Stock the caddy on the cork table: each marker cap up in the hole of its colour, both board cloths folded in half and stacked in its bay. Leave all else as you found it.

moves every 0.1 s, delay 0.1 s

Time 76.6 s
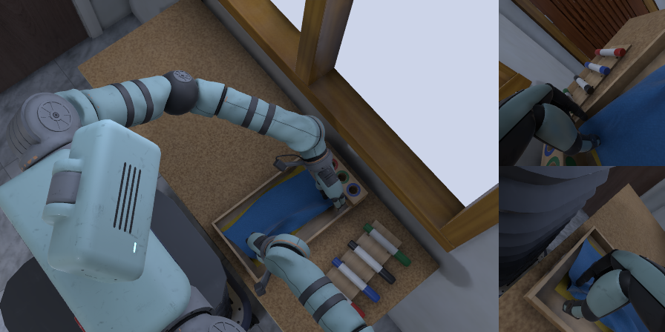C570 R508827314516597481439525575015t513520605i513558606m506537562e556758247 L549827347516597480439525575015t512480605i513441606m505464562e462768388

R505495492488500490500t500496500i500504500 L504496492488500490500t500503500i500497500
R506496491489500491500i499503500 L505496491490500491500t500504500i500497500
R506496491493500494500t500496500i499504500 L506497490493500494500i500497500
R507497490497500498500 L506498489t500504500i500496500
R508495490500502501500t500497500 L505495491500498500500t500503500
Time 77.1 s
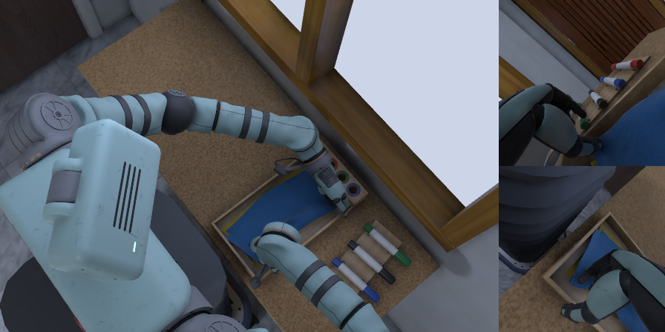C570 R513826309529589464445546569022t513515605i513564606m506537562e558755257 L553826342529588464445547569022t513485605i513437606m505464562e460777381

R508491492502507503500i500501500 L503489495501497502500t500504500i500497500e503492506
R510489493504511505500t500499500 L500486498502496503500i500497500
R513489493505514507500 L499486500503495503500t500503500i500497500
R516489494505516508500 L497487502503494504500t500504500i500496500
R518489494506516508500 L495486503503494504500t500503500
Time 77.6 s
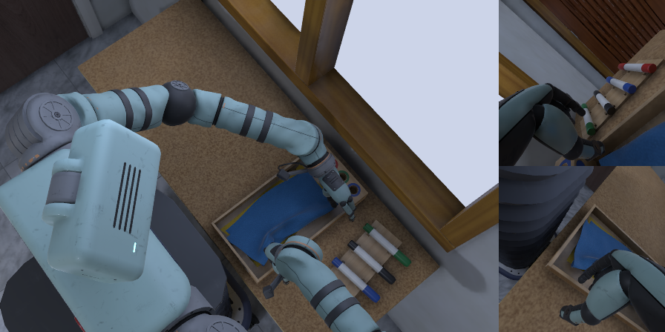C570 R519821305514593466455537581025t513513605i512565606m506537562e559749244 L554821341527591469438541566029t513489605i513432606m505464562e461773384

R520490493506515507500 L493487504503494504500t500503500i500497500
R522491493506515507500 L492487505503494504500t500502500
R523491493506516507500 L491487507503494504500t500503500i500497500
R524492493506516507500 L489487509502494504500
R525493493505516508500t500501500 L487487511502494505500t500502500e498474519
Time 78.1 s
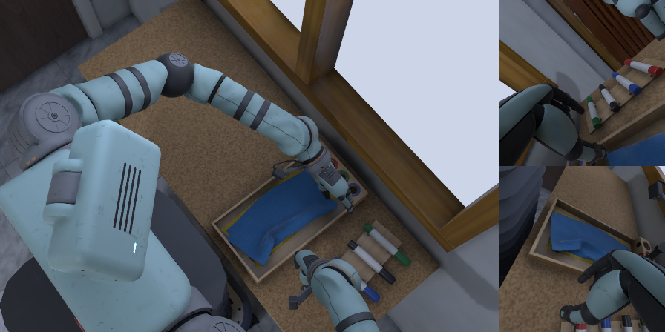C570 R531817302491597476477522595025t513513605i512565606m506537562e556739228 L551815344523595477427532560035t512493605i513428606m505464562e460763395

R527493493505516508500 L485487512503494505500e498473519
R527494493506515507500i500499500 L483487513503494504500e494478518
R527495493506515507500 L480488514502494504500e489484517
R526495493506516507500t500501500 L478487516502495505500
R526496493506516507500 L476488518503495505500
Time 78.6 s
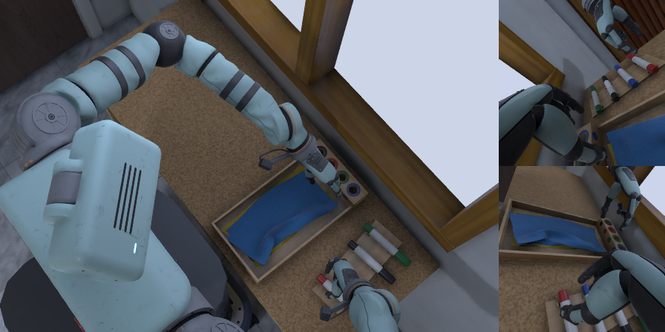C570 R545814299472595492504510599024t513514605i512565606m506537562e552732218 L542809351518597484418524553036t512494605i513427606m505464562e456751406

R525498493505516507500i500499500 L473488520503494505500
R525499494505516507500 L471488522503494505500
R524500495506515507500 L469488524503494504500
R522501495506515507500 L466489526502494504500
R519503495506516507500 L463489528502494505500
